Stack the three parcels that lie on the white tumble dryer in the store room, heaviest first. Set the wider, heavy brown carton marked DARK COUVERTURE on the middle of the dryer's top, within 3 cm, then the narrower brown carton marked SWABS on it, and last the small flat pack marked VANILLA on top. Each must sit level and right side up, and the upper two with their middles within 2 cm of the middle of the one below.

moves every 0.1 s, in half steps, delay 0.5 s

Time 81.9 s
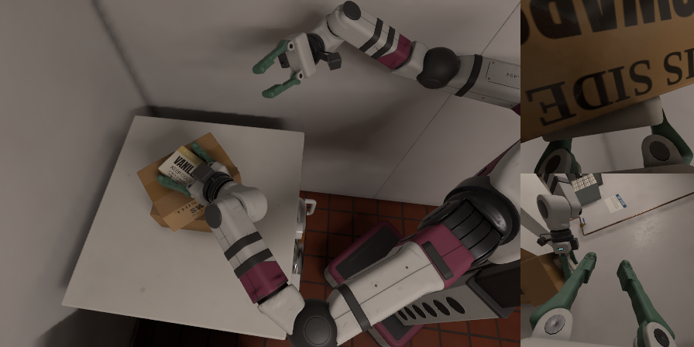C563 R499615357432488428466418546036e595629378 L449654335426529561436501423098e517634249

L552442492491478501500
L551444490490478499500
L542454491493482500500
L532468493494486499500
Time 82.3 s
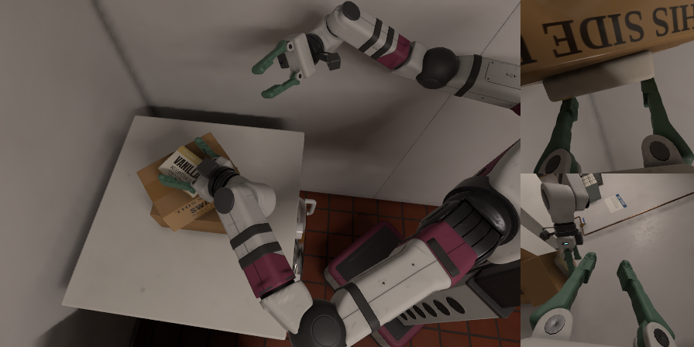C563 R499615357432488428466418546036e595629378 L454646334422531555442499419100e518621248

L517484496497492499500
hold
hold
hold
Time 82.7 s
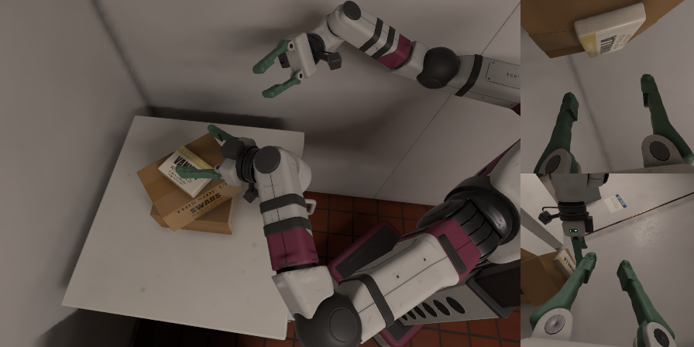C563 R499615357432488428466418546036e595629378 L465634332415533541455493411100e518613250

hold
hold
L501500502
L499500503
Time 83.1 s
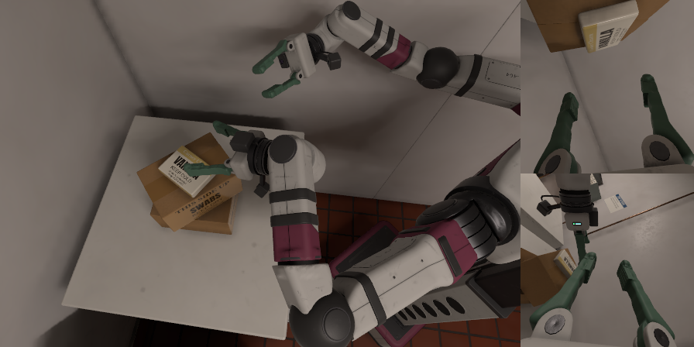C563 R499615357432488428466418546036e595629378 L467632331414534537458492410100e517615251

hold
hold
hold
hold
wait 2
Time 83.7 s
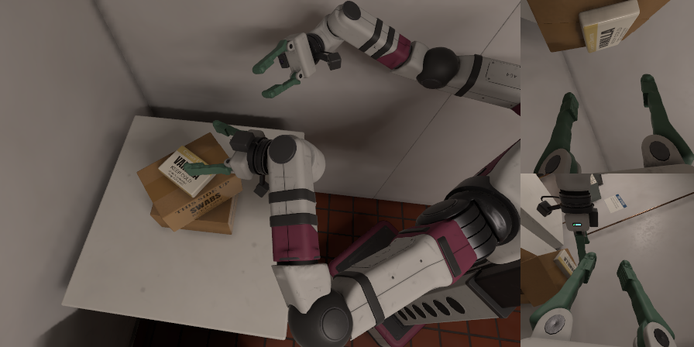C563 R499615357432488428466418546036e595629378 L467632332414534537458492410100e517616251

hold
hold
hold
hold
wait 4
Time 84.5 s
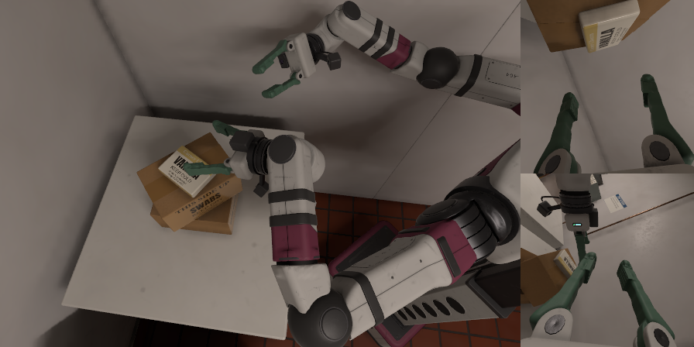C563 R499615357432488428466418546036e595629378 L467632332414534537458492410100e517616251

hold
hold
hold
hold
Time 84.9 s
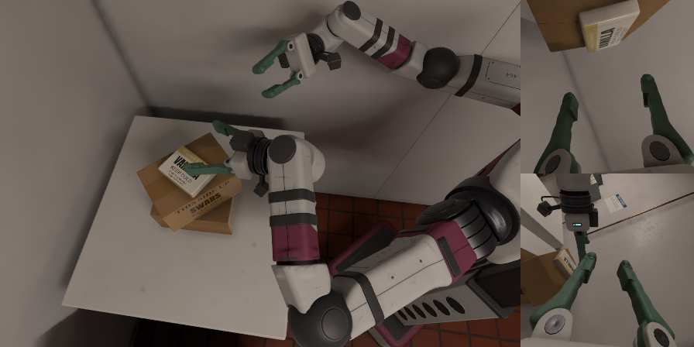C563 R499615357432488428466418546036e595629378 L467632332414534537458492410100e517616251

hold
hold
hold
hold
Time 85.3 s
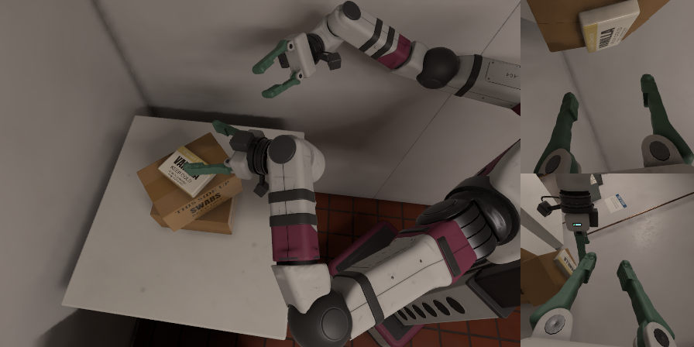C563 R499615357432488428466418546036e595629378 L467632332414534537458492410100e517616251

done
